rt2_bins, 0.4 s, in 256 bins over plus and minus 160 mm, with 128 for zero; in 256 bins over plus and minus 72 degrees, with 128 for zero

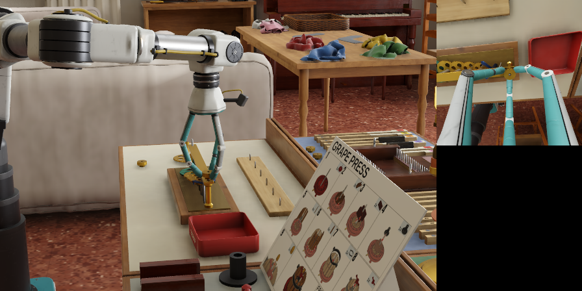R 500 -404 117, 0 0 -100, -68 -73 0, 22, tips 0 -18 199, 16 9 200, -14 9 199. Camera 84 -1965 616, 26 93 -26, 96 -28 -2

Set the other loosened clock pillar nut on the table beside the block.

0 128 127 128 128 128 210 245 128 130 127 124 126 126 131 126 126
